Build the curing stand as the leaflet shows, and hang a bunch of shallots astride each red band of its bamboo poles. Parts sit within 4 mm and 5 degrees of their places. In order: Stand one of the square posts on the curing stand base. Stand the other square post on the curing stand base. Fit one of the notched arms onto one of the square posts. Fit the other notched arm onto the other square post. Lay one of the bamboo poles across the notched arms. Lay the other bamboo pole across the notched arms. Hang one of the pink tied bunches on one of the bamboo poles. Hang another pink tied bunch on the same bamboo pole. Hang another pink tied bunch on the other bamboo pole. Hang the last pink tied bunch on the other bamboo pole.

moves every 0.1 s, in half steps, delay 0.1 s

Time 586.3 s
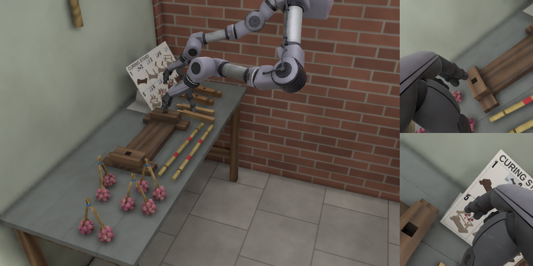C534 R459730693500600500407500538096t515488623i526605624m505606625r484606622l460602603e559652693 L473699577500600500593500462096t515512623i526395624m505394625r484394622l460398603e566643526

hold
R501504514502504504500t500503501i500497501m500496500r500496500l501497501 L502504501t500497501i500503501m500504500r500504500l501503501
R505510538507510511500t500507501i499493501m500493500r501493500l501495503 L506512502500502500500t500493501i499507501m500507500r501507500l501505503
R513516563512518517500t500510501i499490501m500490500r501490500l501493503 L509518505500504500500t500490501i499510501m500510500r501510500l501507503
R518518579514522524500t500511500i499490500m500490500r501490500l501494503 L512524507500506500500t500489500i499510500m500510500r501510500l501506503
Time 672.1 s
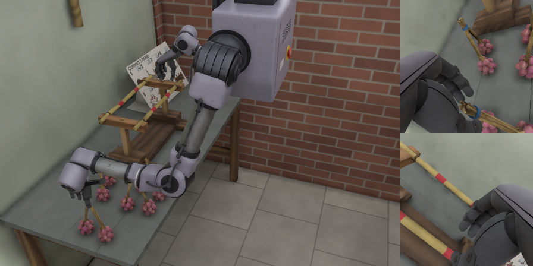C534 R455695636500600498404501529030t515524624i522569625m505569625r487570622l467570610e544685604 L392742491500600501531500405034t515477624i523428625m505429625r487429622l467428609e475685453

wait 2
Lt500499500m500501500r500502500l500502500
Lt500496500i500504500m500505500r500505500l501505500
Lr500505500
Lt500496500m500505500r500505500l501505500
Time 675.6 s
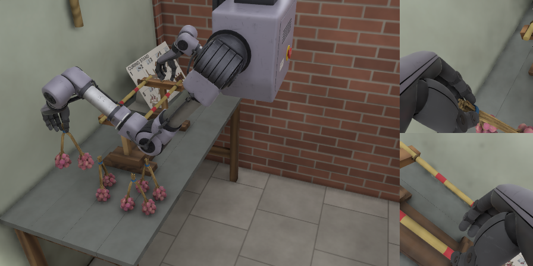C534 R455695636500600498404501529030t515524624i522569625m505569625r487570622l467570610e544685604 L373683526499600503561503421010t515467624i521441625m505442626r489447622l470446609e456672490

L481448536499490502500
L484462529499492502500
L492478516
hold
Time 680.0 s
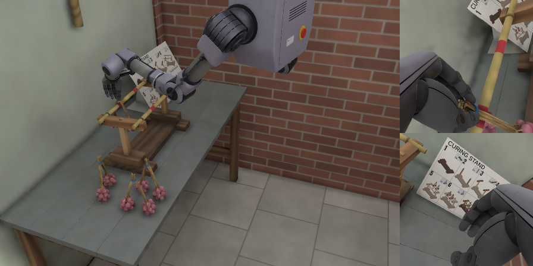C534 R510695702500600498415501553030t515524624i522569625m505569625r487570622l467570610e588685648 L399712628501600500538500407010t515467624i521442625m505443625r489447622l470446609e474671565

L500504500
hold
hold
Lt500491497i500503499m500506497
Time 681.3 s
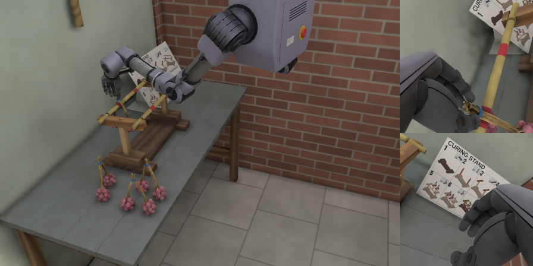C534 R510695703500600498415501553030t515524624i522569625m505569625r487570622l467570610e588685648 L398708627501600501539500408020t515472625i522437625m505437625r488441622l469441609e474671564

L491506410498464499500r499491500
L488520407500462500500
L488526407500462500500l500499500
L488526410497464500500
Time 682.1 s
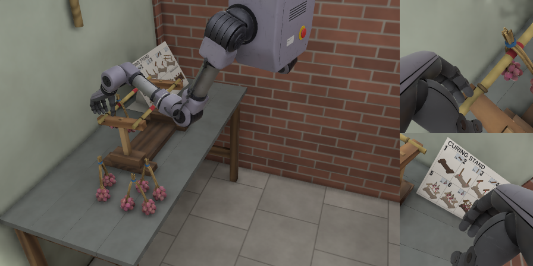C534 R510695702500600498415501553030t515524624i522569625m505569625r487570622l467570610e588685648 L394712592501600501578500438034t515478624i523429625m505429625r487428622l467428609e481684540

L488524410499464502500
L490526409497462500500
L490526409498462499500
L487526412500464500500
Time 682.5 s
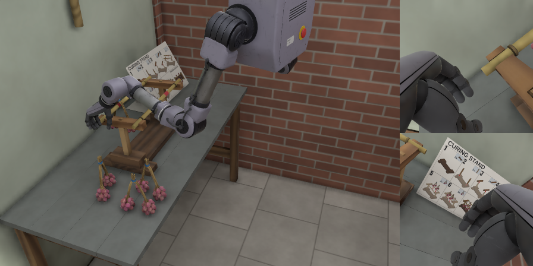C534 R510695702500600498415501553030t515524624i522569625m505569625r487570622l467570610e588685648 L392717573500600501592500461034t515478624i523429625m505429625r487428622l467428609e484686526

L488522420499468502500
L492520431499472502500
L493516445500476500500
L495512459500482500500
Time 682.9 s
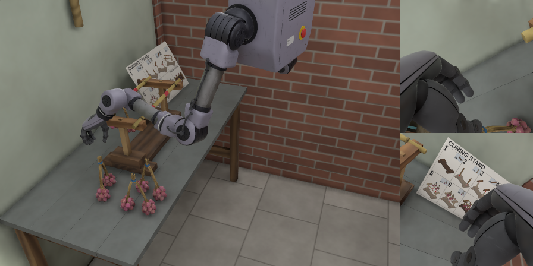C534 R510695702500600498415501553030t515524624i522569625m505569625r487570622l467570610e588685648 L389722557500600501599500483034t515478624i523429625m505429625r487428622l467428609e485686514

L497506479
hold
L500500500
hold
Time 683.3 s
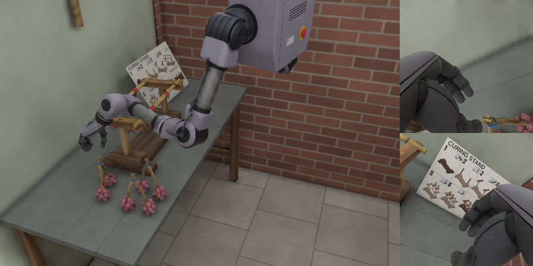C534 R510695702500600498415501553030t515524624i522569625m505569625r487570622l467570610e588685648 L389724551500600501600500491034t515478624i523429625m505429625r487428622l467428609e485685510

hold
hold
L501500498
L500500497
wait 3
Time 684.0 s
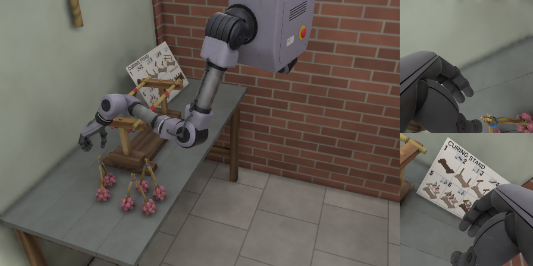C534 R510695702500600498415501553030t515524624i522569625m505569625r487570622l467570610e588685648 L389724551500600501600500491034t515478624i523429625m505429625r487428622l467428609e485685510

L500526500498498499500
L500554500497496500500
L502570501
L502568501
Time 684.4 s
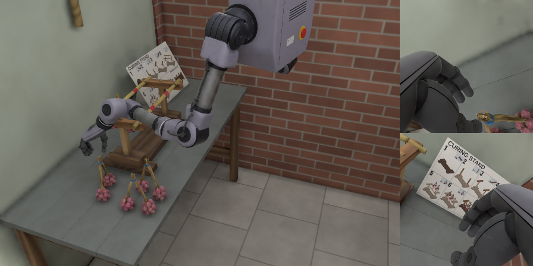C534 R510695703500600498415501553030t515524624i522569625m505569625r487570622l467570610e588685648 L389732551500600499600499493034t515478624i523429625m505429625r487428622l467428609e486686513

L500558500
L500544500
L500522500
hold
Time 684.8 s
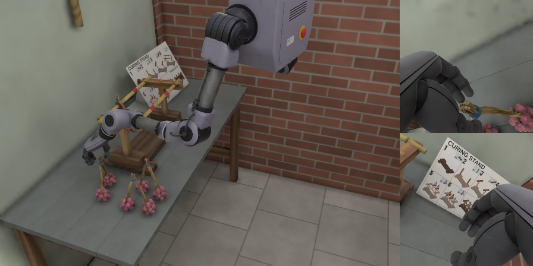C534 R510695702500600498415501553030t515524624i522569625m505569625r487570622l467570610e588685648 L389741551500600499600500493034t515478624i523429625m505429625r487428622l467428609e487687515

L500502500
hold
Lt500498500i500501500m500502500r500502500l500502500
Lt500494500i500504500m500505500r500505500l501505500
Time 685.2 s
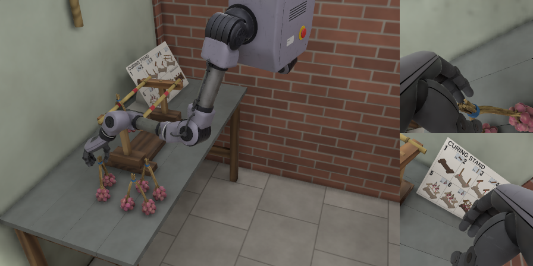C534 R510695702500600498415501553030t515524624i522569625m505569625r487570622l467570610e588685648 L389742551500600499600500493033t515477624i523429625m505429625r487428622l467428609e487687516

Lm500505500
Lt500495500i500504500m500505500r500505500l501505500
Lt500496500i500504500m500505500r500505500l501505500
Lt500496500i500504500m500505500r500505500l501505500
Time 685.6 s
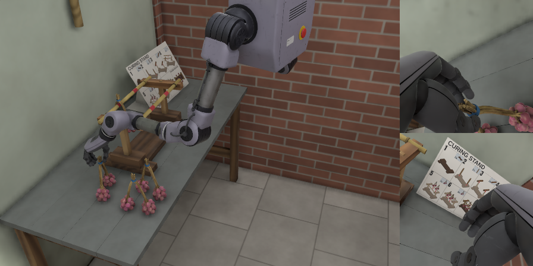C534 R510695702500600498415501553030t515524624i522569625m505569625r487570622l467570610e588685648 L389742551500600499600500493021t515471624i522434625m505436625r488435622l468435609e487687516

Lt500496500i500504500m500505500r500505500l501505500
Lt500495500i500504500m500505500r500505500l501505500
Lt500495500i500504500m500505500r500505500l501505500
Lt500500499i500504500m500501499r500504500
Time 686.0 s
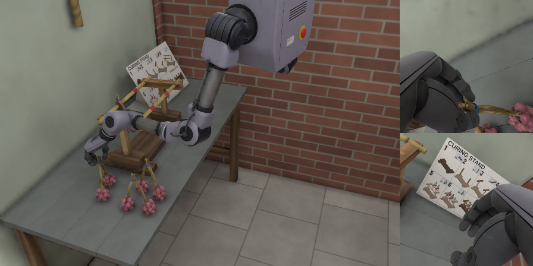C534 R510695702500600498415501553030t515524624i522569625m505569625r487570622l467570610e588685648 L389742551500600499600500493013t515468625i522438625m505441626r488440622l469441610e487687516

Lt500501499i500505500m500500499l500501500
Lt501493498i500501499m500503499r500504500l501503500
Lt501486497i500502499m500504499
Lt501488497
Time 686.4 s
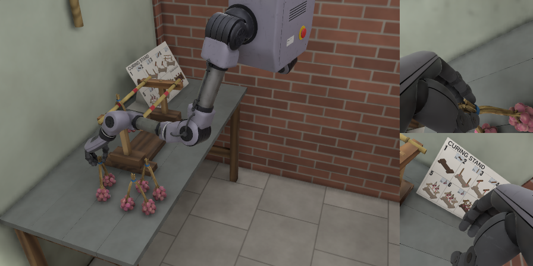C534 R510695702500600498415501553030t515524624i522569625m505569625r487570622l467570610e588685648 L389742551500600499600500493011t515467624i522440625m505441626r489446622l470445610e487687516

L500494500t501489497i500504498m500504498
L500470500i500506498m500505498
L499440502500502500500m500506498
L495410509500512500500t501489497
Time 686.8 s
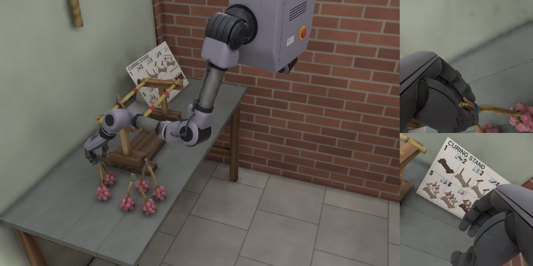C534 R510695702500600498415501553030t515524624i522569625m505569625r487570622l467570610e588685648 L389738551500600500600500493010t515466624i522439625m505441626r489446622l470446610e487687515

L494394513500522500500t501487496i499506498
L493386521500530500500t501485495i499507497m500506497
L494390523500536500500i499507498
L493388528502540501500
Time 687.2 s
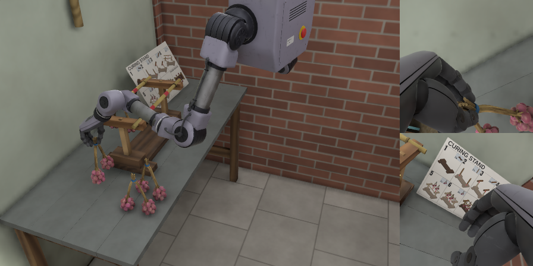C534 R510695702500600498415501553030t515524624i522569625m505569625r487570622l467570610e588685648 L388717554499600499597500477010t515465624i522440625m505441626r489447622l470446610e483684510

L491388526503540500500t502486496m500507497
L491386526501540498500
L492390525501540498500
L494386526502540501500
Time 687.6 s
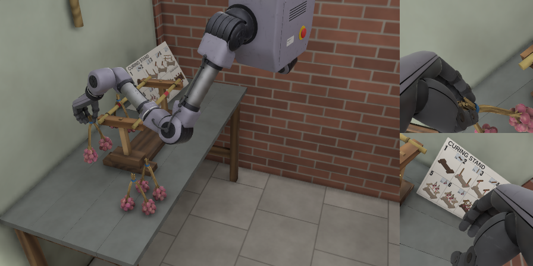C534 R510695702500600498415501553030t515524624i522569625m505569625r487570622l467570610e588685648 L386692560499600500585501448009t515465624i522439625m505441626r489447622l470446610e469676505

L492388525502540501500
L491390526501540498500
L491392526501538498500
L494400523502536501500
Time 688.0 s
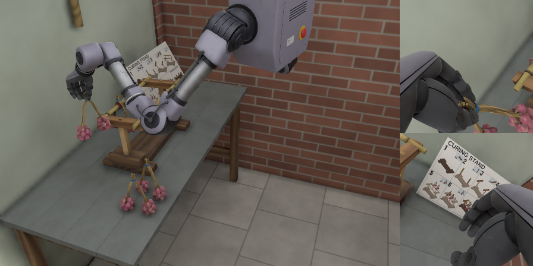C534 R510695702500600498415501553030t515524624i522569625m505569625r487570622l467570610e588685648 L385673565499600501570501428009t515465624i522439625m505441626r489447622l470446610e459669505

L495414519502530501500
L496432515501524498500
L495450512501518498500
L498472509
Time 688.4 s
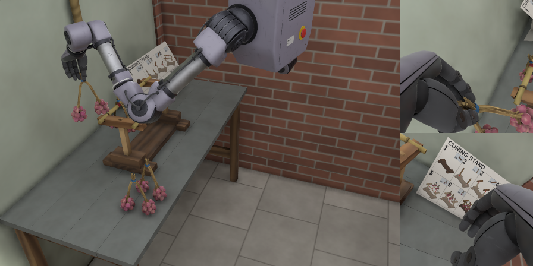C534 R510695702500600498415501553030t515524624i522569625m505569625r487570622l467570610e588685648 L384656568499600502554502416009t515465624i522439625m505441626r489447622l470446610e449660509

L500490503
L500498500500500500500
hold
hold
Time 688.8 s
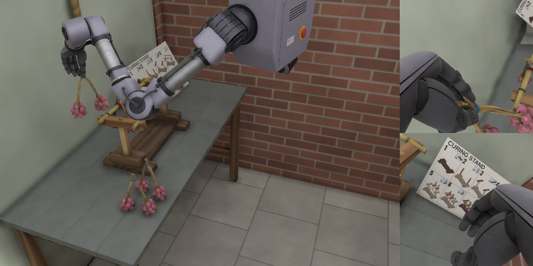C534 R510695702500600498415501553030t515524624i522569625m505569625r487570622l467570610e588685648 L384654569499600502552502414009t515465624i522439625m505441626r489447622l470446610e447658511

B500501493
Lt501488496i499508497 B500501479
B500500463
B500500450
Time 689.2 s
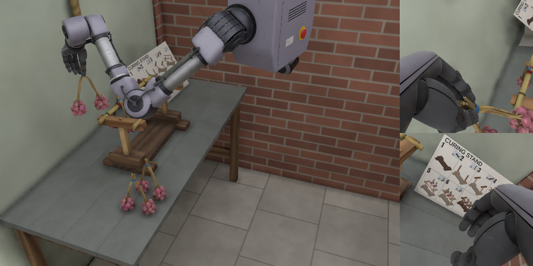C534 R517695704499600498418501557030t515524624i522569625m505569625r487570622l467570610e592685646 L384654578499600502547502412009t515465624i522440625m505442626r489447622l470446610e444658517

B500500439
B500500430
B500500425
B500500423
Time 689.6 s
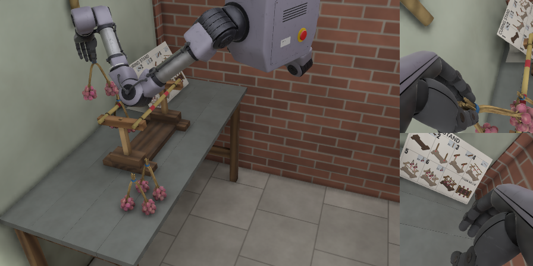C534 R545695709499600498431501572030t515524624i522569625m505569625r487570622l467570610e607685638 L390654610500600502529502404009t515465624i522440625m505442626r489447622l470446610e438658539

B500500425
B500500430
B500501439
B500501449
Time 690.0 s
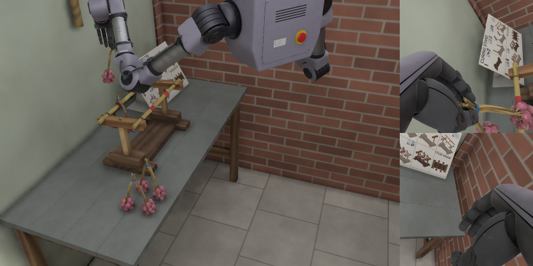C534 R571695709498600498445501583030t515524624i522569625m505569625r487570622l467570610e618685628 L402654640500600502512502401009t515465624i522440625m505442626r489447622l470446610e435658558

B500500462
B500500477
Lm500508496
hold
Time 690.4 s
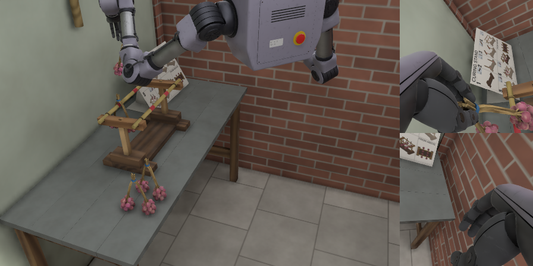C534 R585695707498600499453501588030t515524624i522569625m505569625r487570622l467570610e625685621 L410654654500600502502502400009t515465624i522440625m505442626r489447622l470446610e435658572

hold
hold
hold
hold
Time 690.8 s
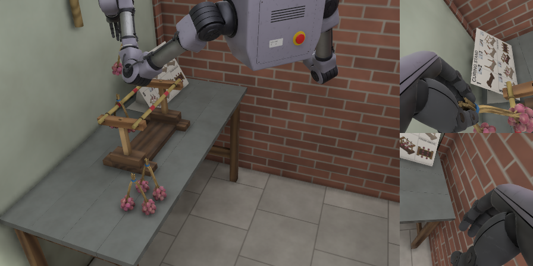C534 R585695707499600498453501588030t515524624i522569625m505569625r487570622l467570610e625685621 L409654654500600502502502400009t515465624i522440625m505442625r489447622l470446610e435658572

L501514506500508500500
L503532513500518500500
L506550518503526500500
L508556519503530500500
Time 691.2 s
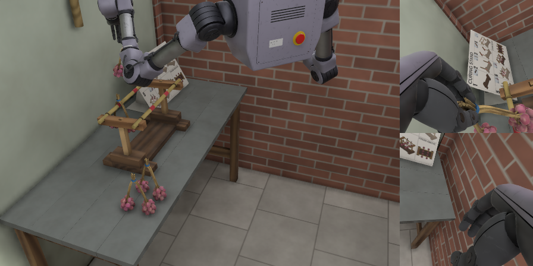C534 R585695707499600498453501588030t515524624i522569625m505569625r487570622l467570610e625685621 L410660656500600503491503400009t515465624i522440625m505442625r489447622l470446610e436659573

L506554518502528501500
L506546518502524501500
L504536514500520500500
L502528510500516500500
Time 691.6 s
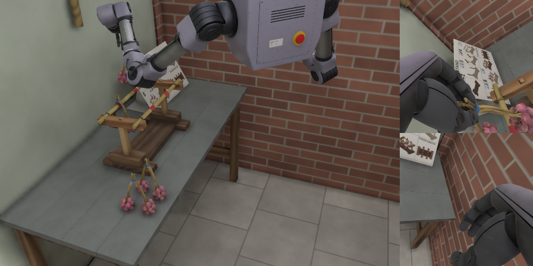C534 R585695706499600498453501588030t515524624i522569625m505569625r487570622l467570610e625685621 L411669659500600504475504403009t515465624i522440625m505442625r489447622l470446610e439661574

L501512506
hold
hold
hold
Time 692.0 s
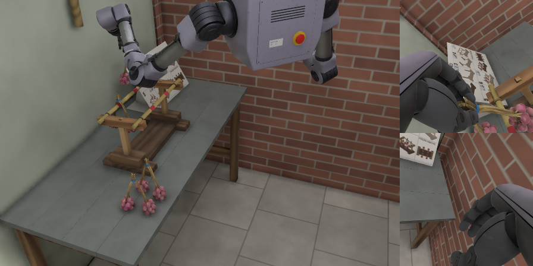C534 R585695706499600498453501588030t515524624i522569625m505569625r487570622l467570610e625685621 L411672660501600503470503405009t515465624i522440625m505443625r489447622l470446610e440662576

L500526500497502500500
L500552500494504501500
L501578498494504501500
L498584499
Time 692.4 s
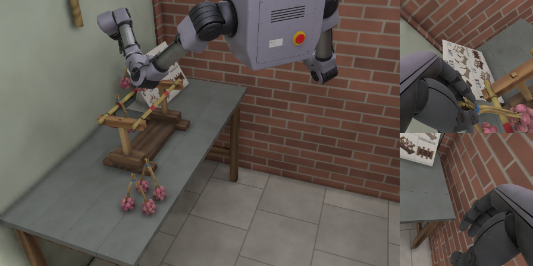C534 R585695706499600498453501588030t515524624i522569625m505569625r487570622l467570610e625685621 L411679660501600501468501405009t515465624i522440625m505443625r489447622l470446610e441663577

L500592500
L500590500
L500582500
L500572500
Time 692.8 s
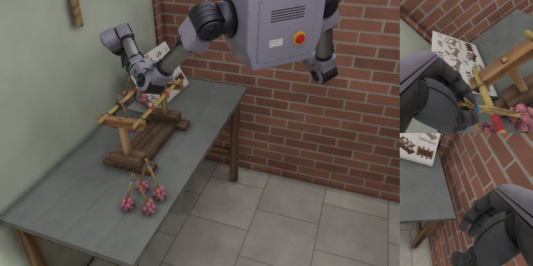C534 R585695706499600498453501588030t515524624i522569625m505569625r487570622l467570610e625685621 L411699660500600500468501405009t515465624i522440625m505443625r489447622l470446610e447669575

L498562499
L500552500
L500538500
L500528500
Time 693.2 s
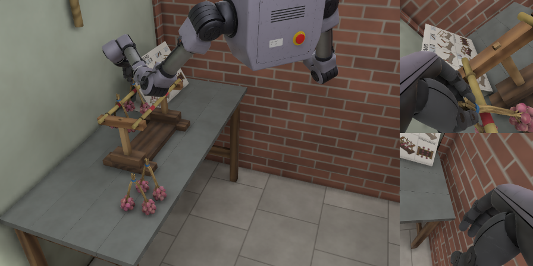C534 R585695706499600498453501588030t515524624i522569625m505569625r487570622l467570610e625685621 L411710660500600500468500405009t515465624i522440625m505443625r489447622l470446610e450671575

L500516500
hold
hold
hold
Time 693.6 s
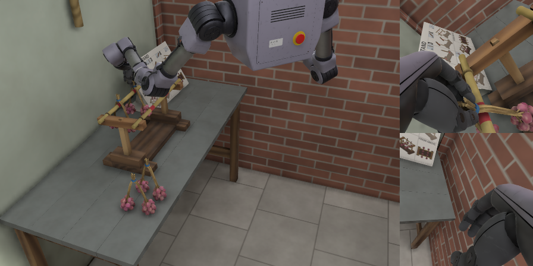C534 R585695707499600498453501588030t515524624i522569625m505569625r487570622l467570610e625685621 L411712660500600501468501405009t515465624i522440625m505443625r489447622l470446610e450672575

Lt501493498i500503499m500504498
L500500500t499500500i500501500m500501500
L500500500498500499500t500501500i500499500m500499500r500499500l500499500
hold
Lt500501500i500499500m500499500r500498500l500498500
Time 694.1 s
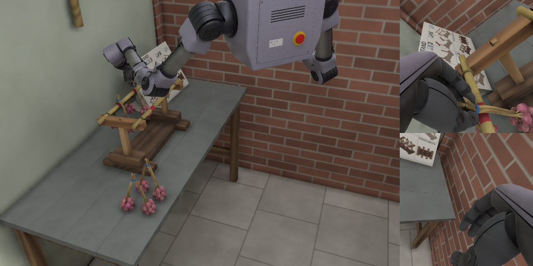C534 R585695707499600498453501588030t515524624i522569625m505569625r487570622l467570610e625685621 L411712660500600500468500405012t514467625i522439625m505442625r489446622l470445610e450672575

L501496498i500499500m500499500r500498500l500498500
L501472498t500505500i500495500m500494500r500495500l499495500
L505448497499502502500t500508500i501490500m500491500r499489500l498493500
L516434490499510502500t501509500i501490500m500488500r499485500l497488500
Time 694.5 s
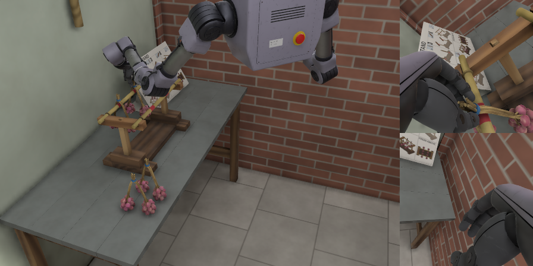C534 R585695706499600498453501588030t515524624i522569625m505569625r487570622l467570610e625685621 L411709660500600500468500405019t514470625i522435625m505438625r488442622l469441610e449671575

L529440480500516500500i501494500m500493500
L533456475498516499500i500499500l498492500
L530474476498516499500i500501500
L519488487
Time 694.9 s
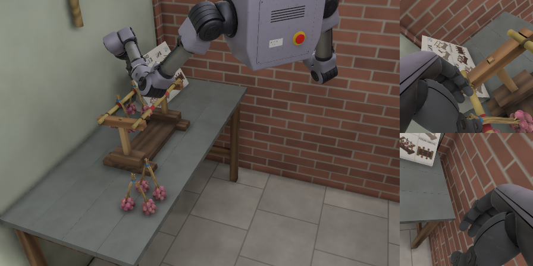C534 R585695706499600498453501588030t515524624i522569625m505569625r487570622l467570610e625685621 L417698656500600499459499409034t515478625i523428625m505429625r487429622l467429610e447671570

hold
hold
L500500500
hold
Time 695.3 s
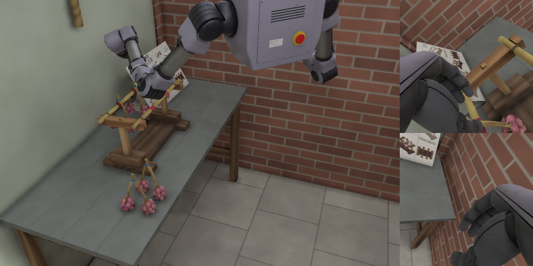C534 R585695707499600498453501588030t515524624i522569625m505569625r487570622l467570610e625685621 L418697655500600499456499410034t515478625i523429625m505429625r487428622l467428610e447671570

B494502504
B482506511
B469510519
B457514526
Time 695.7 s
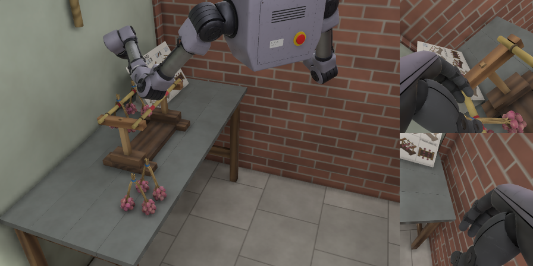C534 R583694705499600499452501588030t515524624i522569625m505569625r487570622l467570610e624685619 L418697651500600499457499410034t515478625i523429625m505429625r487428622l467428610e447671565

B447516532
B440518537
B437519539
B436520540
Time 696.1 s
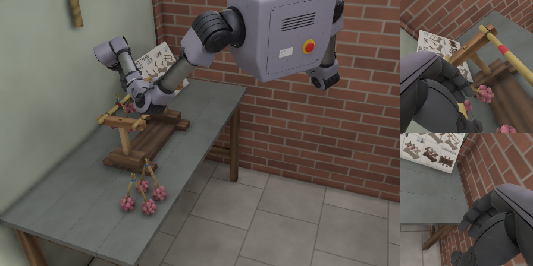C534 R574695685499600498445501583030t515524624i522569625m505569625r487570622l467570610e622685603 L413697617500600499465499406034t515478625i523429625m505429625r487428622l467428610e450671535

B438519538
B444517534
B452514529
B462512524
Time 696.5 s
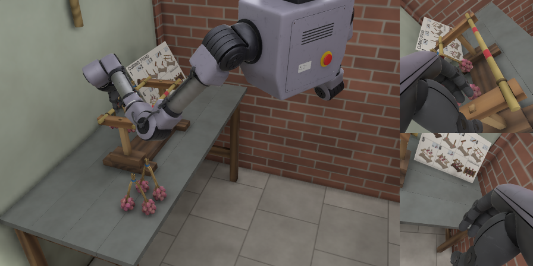C534 R563695657499600498435501576030t515524624i522569625m505569625r487570622l467570610e620685580 L411697570500600499477499403034t515478625i523429625m505429625r487428622l467428610e459671490

B474508516
B487504508
hold
hold
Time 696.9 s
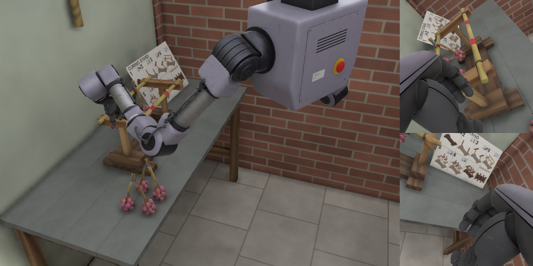C534 R560695647499600498432501573030t515524624i522569625m505569625r487570622l467570610e621685574 L413697554500600499481499402034t515478625i523429625m505429625r487428622l467428610e462671480

hold
hold
hold
hold
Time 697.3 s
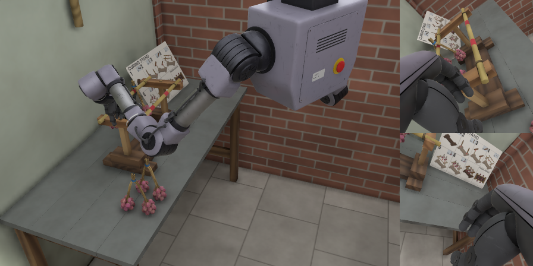C534 R560695648499600498432501573030t515524624i522569625m505569625r487570622l467570610e621685575 L412697555500600499481499402034t515478625i523429625m505429625r487428622l467428610e462671480

hold
L516518493500508500500
L536536485500516500500
L553554476500522500500
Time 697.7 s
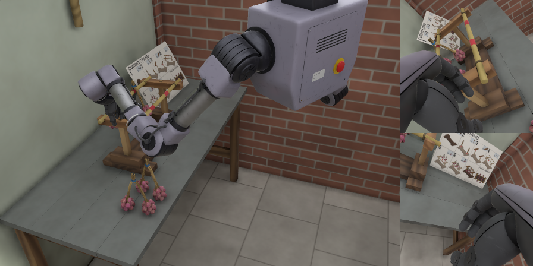C534 R560695648499600498432501573030t515524624i522569625m505569625r487570622l467570610e621685575 L413698555500600499479499402034t515478625i523429625m505429625r487428622l467428610e462671480

L560562474500526500500
L564568472501528498500
L563566474501528498500
L556560476500524500500
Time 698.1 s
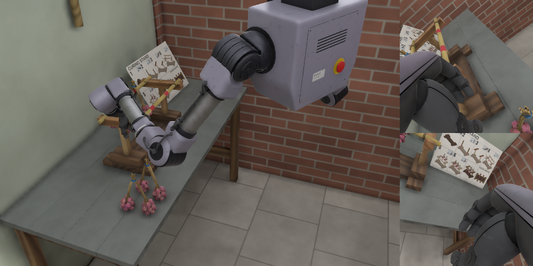C534 R560695648499600498432501573030t515524624i522569625m505569625r487570622l467570610e621685575 L427712549500600500460500408034t515478625i523429625m505429625r487428622l467428610e471678471

L549550481500522500500
L538538485501518498500
L529528487501512498500
L514516493500506500500
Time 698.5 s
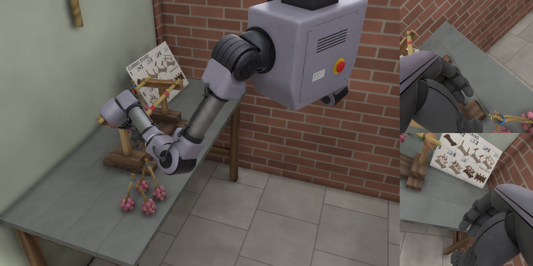C534 R560695648499600498432501573030t515524624i522569625m505569625r487570622l467570610e621685575 L435721545500600500448500415034t515478625i523429625m505429625r487428622l467428610e476680469

L507506498
hold
L500500500
hold
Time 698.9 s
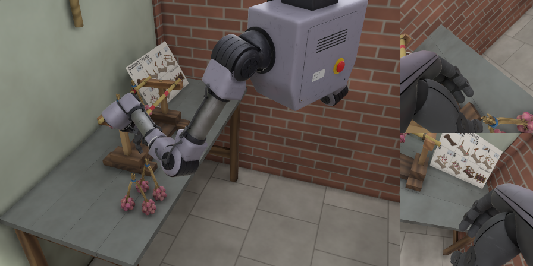C534 R560695648499600498432501573030t515524624i522569625m505569625r487570622l467570610e621685575 L437723545500600500445500416034t515478625i523429625m505429625r487428622l467428610e477681468

hold
L500500503
hold
hold
hold
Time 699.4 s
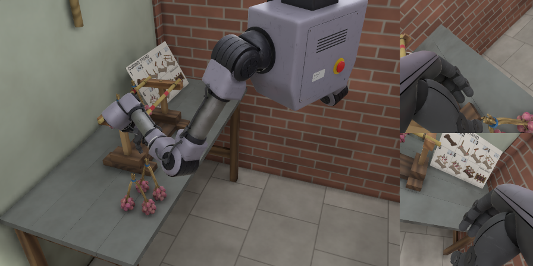C534 R560695648499600498432501573030t515524624i522569625m505569625r487570622l467570610e621685575 L437723545500600500445500416034t515478625i523429625m505429625r487428622l467428610e477681469

L499528502
L499556502
L500570500
L500568500
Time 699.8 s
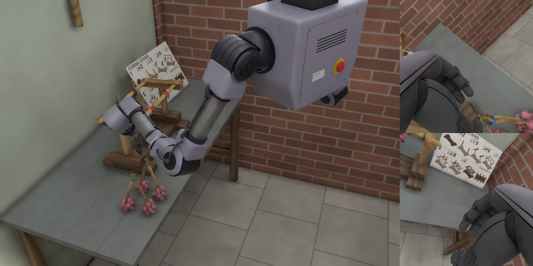C534 R560695648499600498432501573030t515524624i522569625m505569625r487570622l467570610e621685575 L437731545500600500445500416034t515478625i523429625m505429625r487428622l467428610e480683471

L500558500
L500546500
L500524500
hold
